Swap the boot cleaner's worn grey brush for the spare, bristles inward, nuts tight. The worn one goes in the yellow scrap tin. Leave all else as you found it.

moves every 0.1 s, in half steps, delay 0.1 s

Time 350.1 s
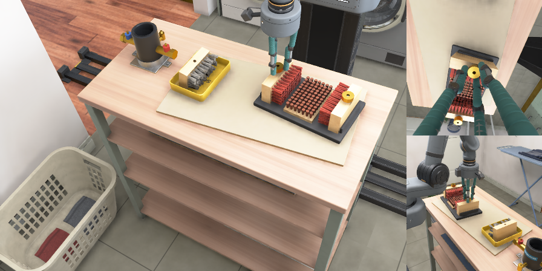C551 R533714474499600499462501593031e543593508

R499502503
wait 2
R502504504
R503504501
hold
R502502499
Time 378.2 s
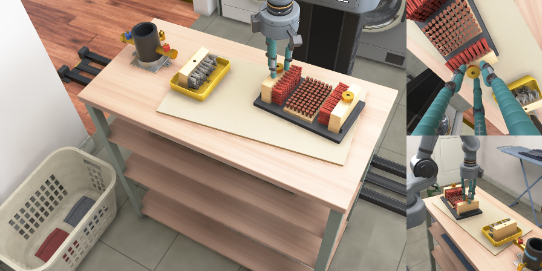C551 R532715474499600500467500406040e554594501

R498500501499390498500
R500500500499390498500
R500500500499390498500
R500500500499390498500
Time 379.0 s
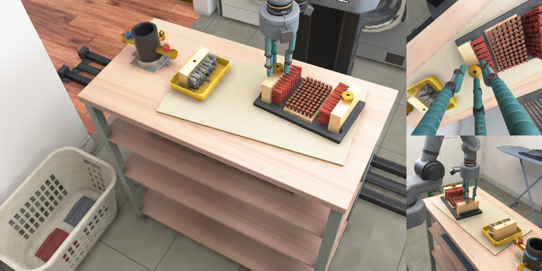C551 R532715474499600501597501477040e549593503

R500500500499390498500
R498500501499390498500
R498500501501390497500
R500500500502390499500
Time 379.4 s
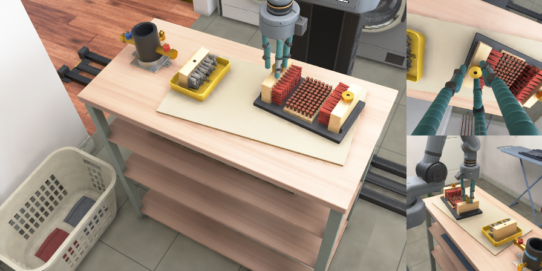C551 R532715474500600500582500557040e546593505

R500500500499390498500
R500500500499390498500
R500500500499394498500
R500500500501406497500
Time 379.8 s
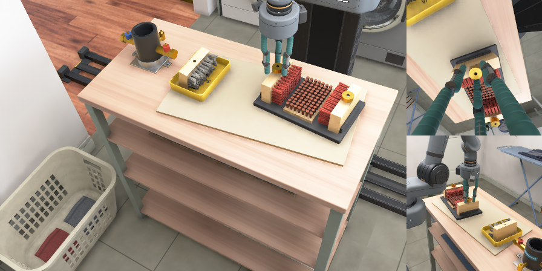C551 R532715474499600501513499599040e543593506

R500500500500430500486
R499500498500466500500
hold
hold
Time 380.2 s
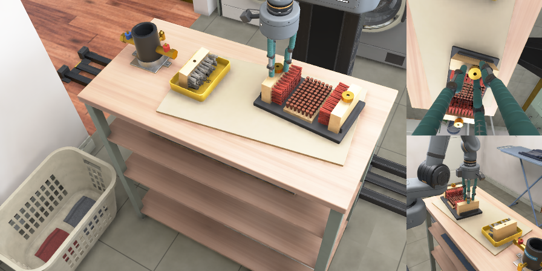C551 R532715474499600501462499592034e542594507

hold
hold
R493500499498516501500
R493500499498550501500
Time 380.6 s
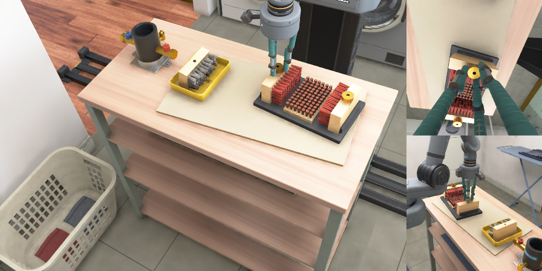C551 R533715474500600501462499592030e542594507

R493500499499580503500
R493500499501600502500
R493500499501610502500
R493500499500614504500
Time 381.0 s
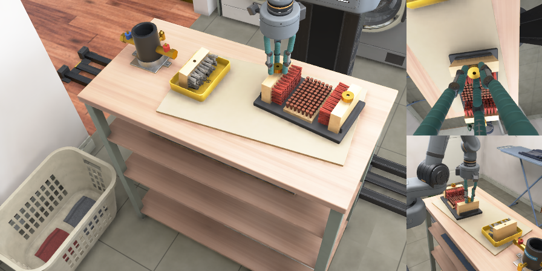C551 R533715474501600501513499599030e543594506

R493500499500614504500
R493500499502614504500
R493500499501612502500
R493500499499614503500
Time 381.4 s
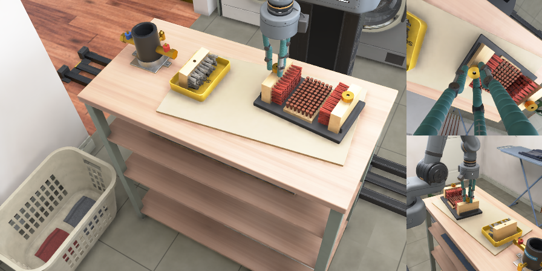C551 R533715474500600501582499557030e545593505

R493500499499614503500
R493500499502614504500
R493500499502614504500
R493500499500614504500
